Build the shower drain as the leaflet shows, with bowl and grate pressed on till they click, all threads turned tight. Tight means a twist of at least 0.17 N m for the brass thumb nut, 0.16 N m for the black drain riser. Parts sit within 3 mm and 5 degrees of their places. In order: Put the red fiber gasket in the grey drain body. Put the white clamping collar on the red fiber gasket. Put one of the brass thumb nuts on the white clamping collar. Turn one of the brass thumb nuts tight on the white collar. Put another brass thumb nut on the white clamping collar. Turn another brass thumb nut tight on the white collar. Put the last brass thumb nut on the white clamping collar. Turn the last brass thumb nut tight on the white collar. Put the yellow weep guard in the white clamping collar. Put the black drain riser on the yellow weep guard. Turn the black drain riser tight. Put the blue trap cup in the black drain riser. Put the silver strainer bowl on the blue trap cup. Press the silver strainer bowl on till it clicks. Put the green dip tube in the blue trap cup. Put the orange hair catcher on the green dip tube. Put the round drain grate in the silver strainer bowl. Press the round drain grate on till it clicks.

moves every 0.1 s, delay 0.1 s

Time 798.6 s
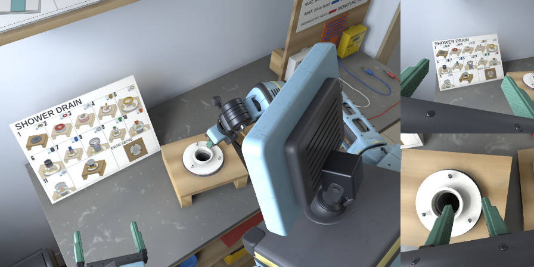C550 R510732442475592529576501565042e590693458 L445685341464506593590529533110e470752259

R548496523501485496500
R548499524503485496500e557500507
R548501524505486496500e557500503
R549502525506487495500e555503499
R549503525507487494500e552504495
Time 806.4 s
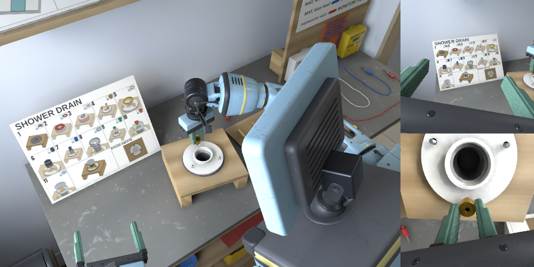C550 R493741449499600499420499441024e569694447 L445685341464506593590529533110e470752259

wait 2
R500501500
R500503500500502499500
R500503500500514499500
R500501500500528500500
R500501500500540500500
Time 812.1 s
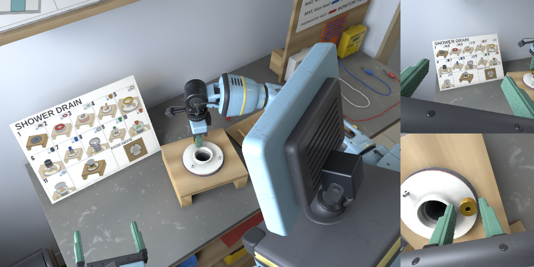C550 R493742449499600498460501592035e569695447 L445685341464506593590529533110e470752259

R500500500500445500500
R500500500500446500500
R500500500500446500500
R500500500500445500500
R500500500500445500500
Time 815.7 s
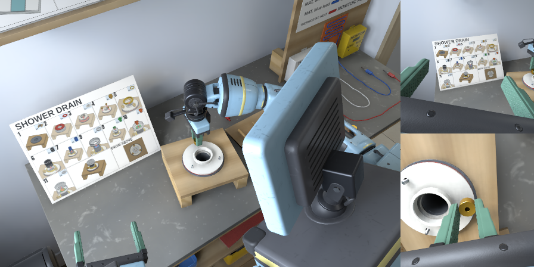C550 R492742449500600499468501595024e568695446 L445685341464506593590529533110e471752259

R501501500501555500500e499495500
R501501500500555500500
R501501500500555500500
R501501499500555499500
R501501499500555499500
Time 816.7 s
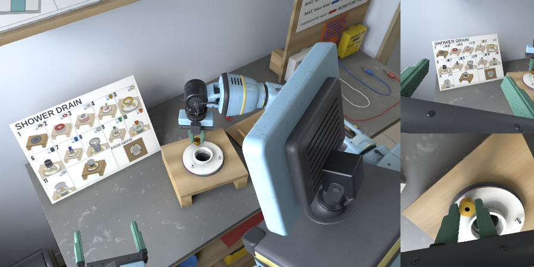C550 R492742449499600499596500472024e569694446 L445685341464506593590529533110e470752259

R500501499500553500500
R500501499500545500500
R500501499500534500500
R500501500500519500500
hold
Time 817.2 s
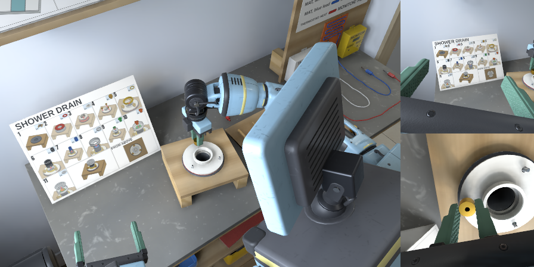C550 R493742449499600498545499411024e569694446 L445685341464506593590529533110e470752259

hold
R500501499500500500511
hold
R500500500
hold
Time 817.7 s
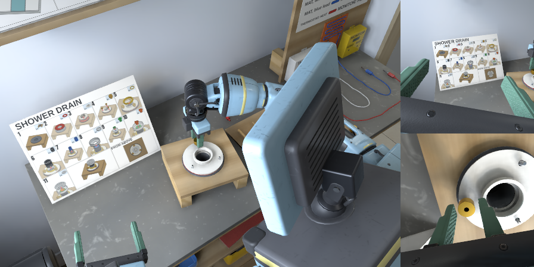C550 R493742449500600498543499410035e569694446 L445685341464506593590529533110e470752259

R500499501500497500500
R500500500500485500500
R499500500500471500500
R500500500500458500500
R500500500500449500500
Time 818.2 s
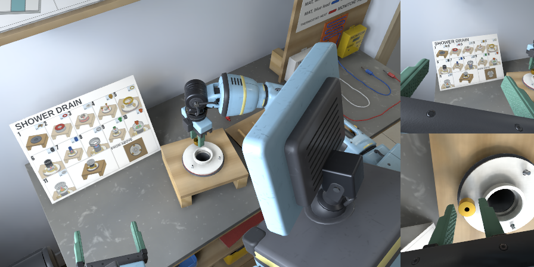C550 R492742449500600498562499422035e569694446 L445685341464506593590529533110e470752259

R500500500500446500500
R500500500500446500500
R500500499500445500500
R500500500500445500500
R500500500500445499500
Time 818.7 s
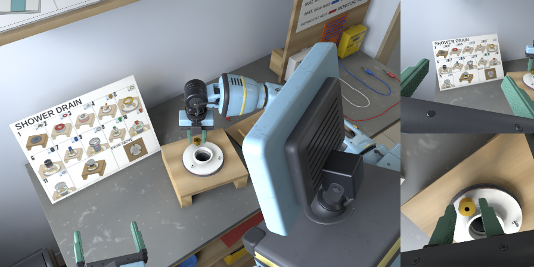C550 R492742449499600499599501511035e569694446 L445685341464506593590529533110e470752259

R500500500500445499500
R500500500500445500500
R500500500500445500500
R500500500500446500500
R500500500499446500500
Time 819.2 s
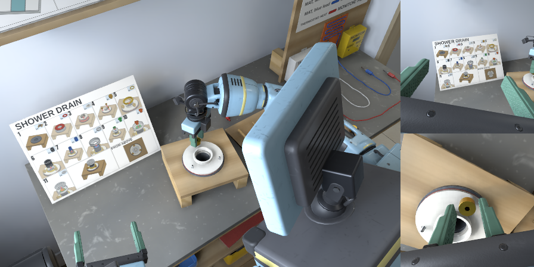C550 R493742449500600499541501591035e569695446 L445685341464506593590529533110e470752259

R500500500499445500500
R500500500500445500500
R500500500500445500500
R500500500500445500500
R500500500500445500500
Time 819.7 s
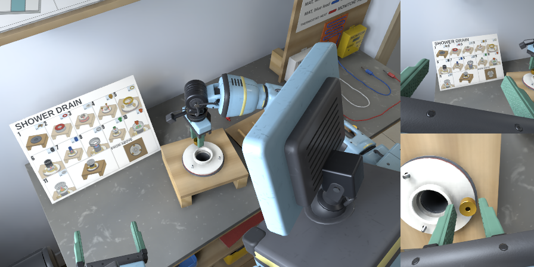C550 R493742449499600499442501581035e569695447 L445685341464506593590529533110e470752259

R500500500500445499500
R500500500500446499500
R499500500500446500500
R500500500499445500500
R500500500500445500500
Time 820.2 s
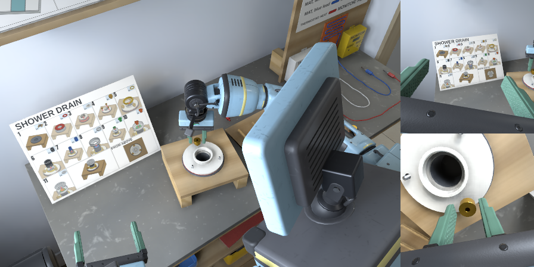C550 R492742449499600499402499481035e569695447 L445685341464506593590529533110e470752259

R500500500500445500500
R500500500500447499500
R500500500500455499500
R500500500500466500500
R500500500500481500500
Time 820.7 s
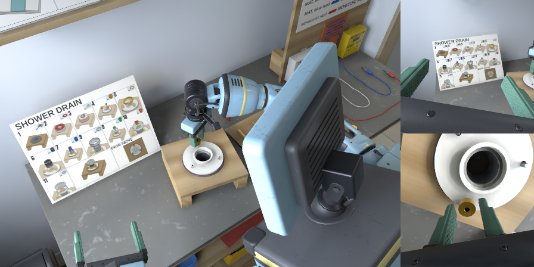C550 R492742449499600499452499412035e569695447 L445685341464506593590529533110e470752259

hold
hold
R500500500500500500465
hold
hold
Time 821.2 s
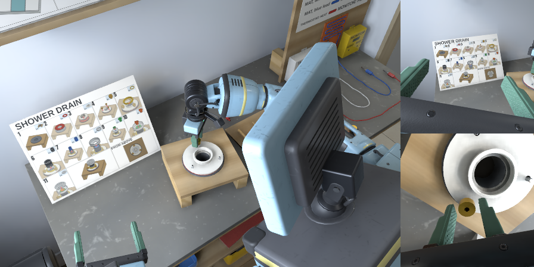C550 R492742449499600499468499405028e569696447 L445685341464506593590529533110e470752259

hold
R500500500500503500500
R500500500500515500500
R500500500500529500500
R500500500500542500500
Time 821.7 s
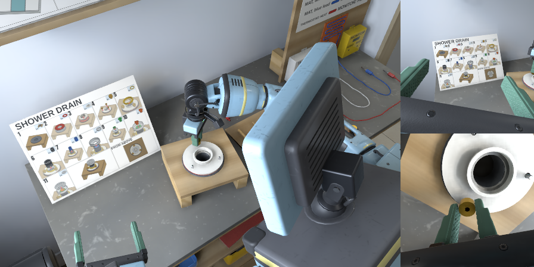C550 R492742449499600499453499412024e569696447 L445685341464506593590529533110e470752259

R500500500500551500500
R500500500500554500500
R500500500500554501500
R500500500501555501500
R500500500500555500500e501497500
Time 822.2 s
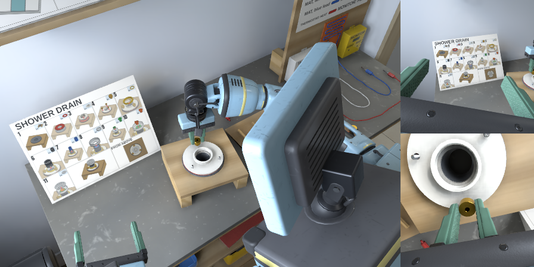C550 R492742449499600499402499478024e569696446 L445685341464506593590529533110e470752259

R500500500500555500500
R500500500500555500500
R500500500501555500500
R500500500501555500500
R501501500501555501500
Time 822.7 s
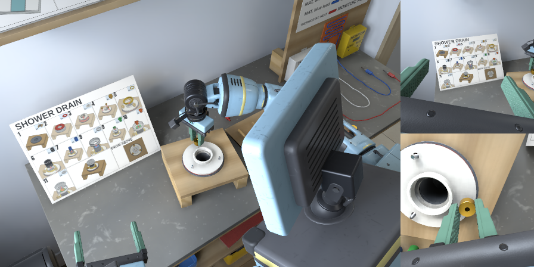C550 R492742449500600499440501580024e568695446 L445685341464506593590529533110e470752259

R501501500501555501500
R501501500500554500500
R501501500500555500500
R501501500500555500500
R501501500500555500500
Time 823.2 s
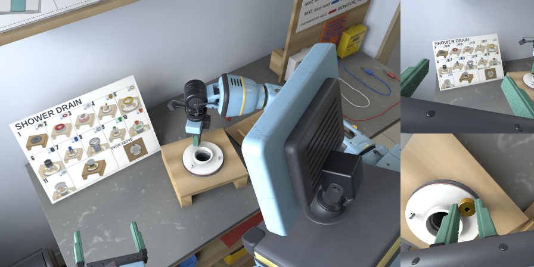C550 R492742449499600499539501592024e569695446 L444685341464506593590529533110e470752259

R501501500500555500500e500496500
R501501500500555500500
R501501500500555500500
R500501499500555500500
R500501499500555500500
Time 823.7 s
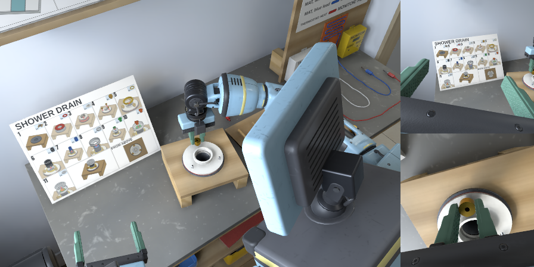C550 R492742449499600499597501523024e569694446 L445685341464506593590529533110e470752259

R500501499500554500500
R500501500500554500500
R500501500500553500500
R500501500501545500500
R500501500501534500500
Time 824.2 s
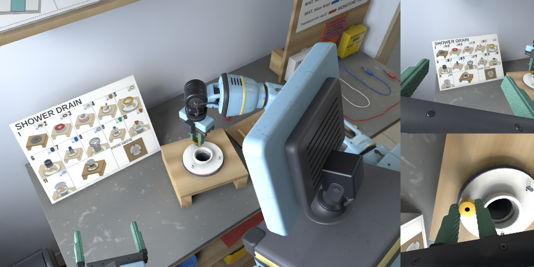C550 R492742449500600498564499423024e569694446 L445685341464506593590529533110e470752259

R500501500500519500500
hold
hold
R500501500500500501511
hold
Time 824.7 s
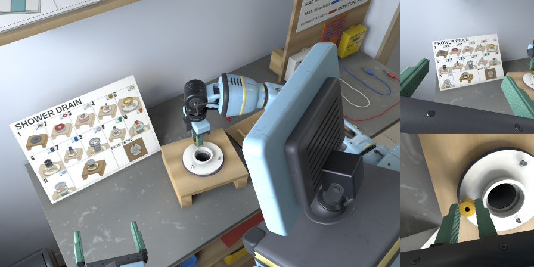C550 R492742449500600499544499410024e569694447 L445685341464506593590529533110e470752259

R500500500500500500500
hold
R500500500500498500500
R500500500500485500500
R500500500500471500500
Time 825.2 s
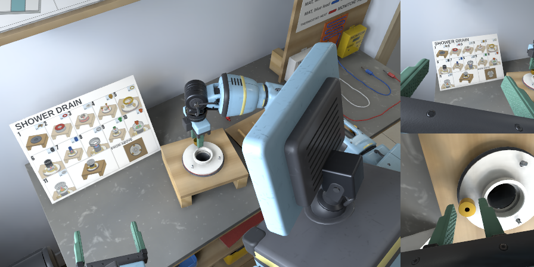C550 R493742449499600499544499410035e569694447 L445685341464506593590529533110e470752259

R500500500500458500500
R500500500500449500500
R500500500500446500500
R500500500500446499500
R500500500500445499500
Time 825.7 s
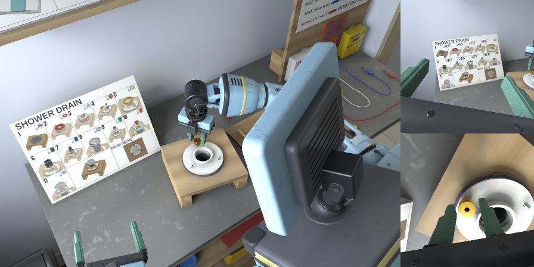C550 R493742449499600499595500470035e569694447 L445685341464506593590529533110e470752259

R500500499500445500500
R500500500500445500500
R500500500500445500500
R500500500500445500500
R500500500500445499500
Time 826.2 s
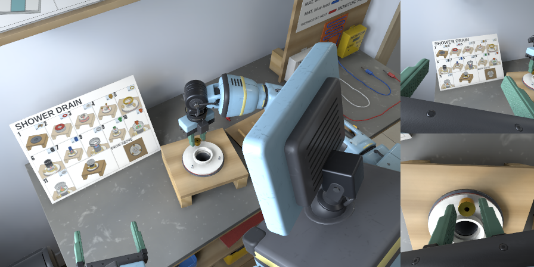C550 R493742449499600499574501567035e569695447 L445685341464506593590529533110e470752259

R500500500500445499500
R499500500499445500500
R500500500499446500500
R500500500500446500500
R500500500500445500500
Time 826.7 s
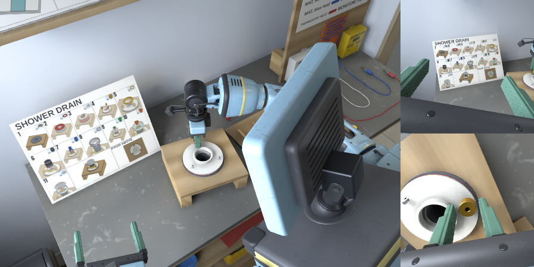C550 R492742449500600499480501598035e569695446 L445685341464506593590529533110e470752259

R500500500500445500500
R500500501500445500500
R500500500500445500500
R500500500500445499500
R500500500500445499500
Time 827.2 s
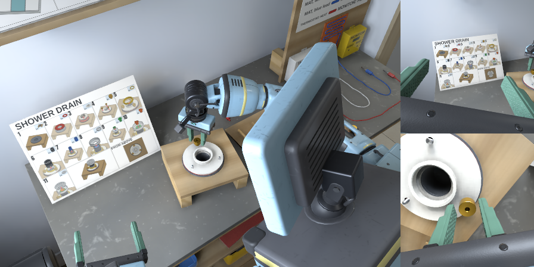C550 R493742449499600499402499522035e569695447 L445685341464506593590529533110e470752259

R500500500500446500500
R500500500499446500500
R500500500500445499500
R500500500500447499500
R500500500500455500500
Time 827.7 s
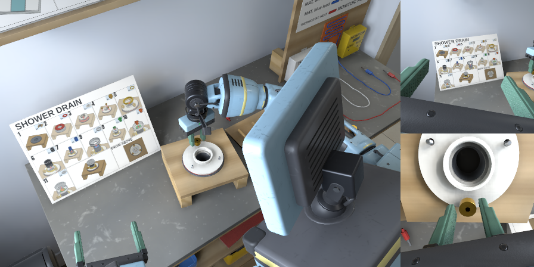C550 R493742449499600499431499427035e569696447 L445685341464506593590529533110e470752259

R500500500500466500500
R500500500500481500500
hold
hold
hold
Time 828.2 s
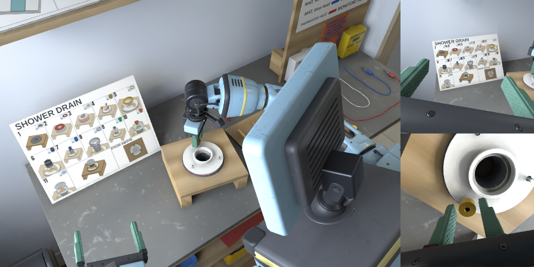C550 R492742449499600499467499405035e569696447 L445685341464506593590529533110e470752259

R500500499500500500465
hold
hold
hold
R499500500500503500500
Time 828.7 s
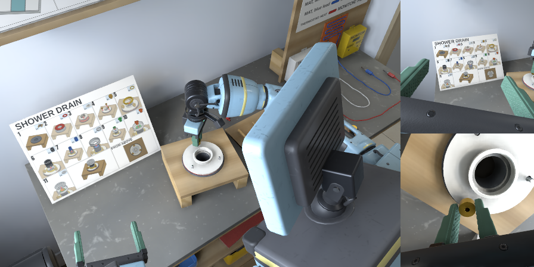C550 R493742449499600499467499406024e569696447 L445685341464506593590529533110e470752259

R499500500500515500500
R499500500500529500500
R500500500500542500500
R500500500500550500500
R500500500500554500500
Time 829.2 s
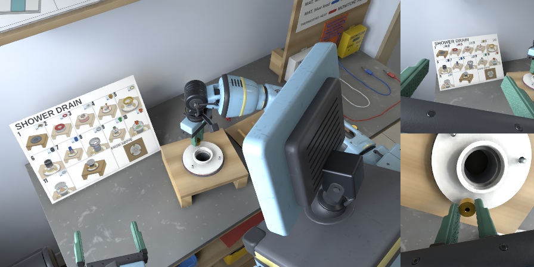C550 R492742449500600499433499426024e569696446 L445685341464506593590529533110e470752259

R500500500500555500500
R500500500500555501500
R500500500501555501500e501495501
R500500500501555500500
R500500500500555500500
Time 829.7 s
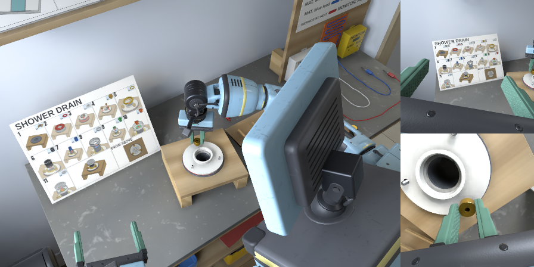C550 R492742449499600499402500520024e569695446 L445685341464506593590529533110e470752259

R500500500500555501500
R500500500500554500500
R500500500500554500500
R500500500501555500500
R501500500501555500500
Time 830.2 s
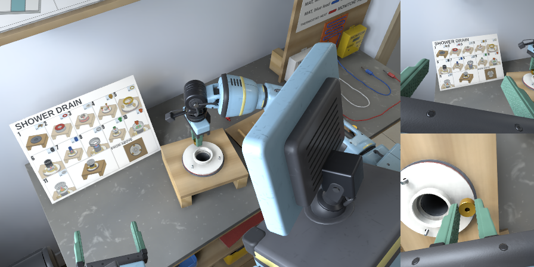C550 R492742449500600498477501597024e569695446 L445685341464506593590529533110e470752259

R501500500501555500500
R501500500501555500500
R501500499501555500500
R500500499501555500500
R500500499500555500500
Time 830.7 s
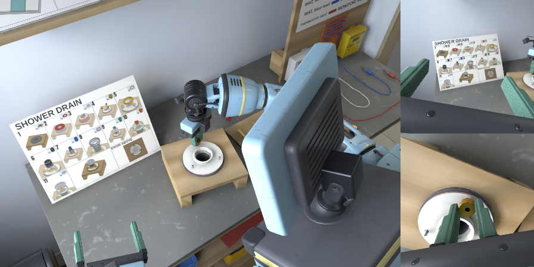C550 R492742449500600499565501576024e569695446 L444685341464506593590529533110e470752259

R500500499500555500500
R500500499500554500500
R500500499500554500500
R500500499500555500500
R500500499501555500500
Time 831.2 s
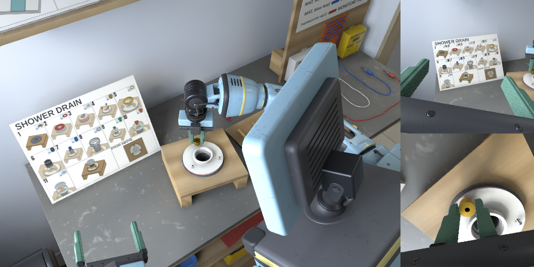C550 R492742449500600498596500472024e569695446 L445685341464506593590529533110e470752259

R500500499501553500500e502497500
R500500499500545501500
R500500499500534501500
R500500499500519500500
hold
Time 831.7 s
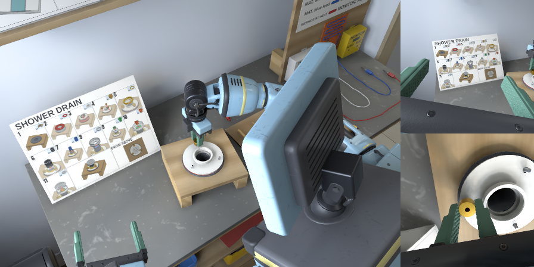C550 R492742449500600499549499413024e569694447 L445685341464506593590529533110e470752259

hold
R500500499500500500511
hold
hold
hold
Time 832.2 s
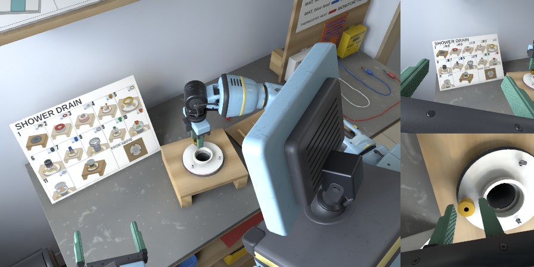C550 R492742449500600499543499410035e569694446 L445685341464506593590529533110e470752259

R500500501500497500500
R500500501500485500500
R500500500500471500500
R500500500500458500500
R500500500499450500500
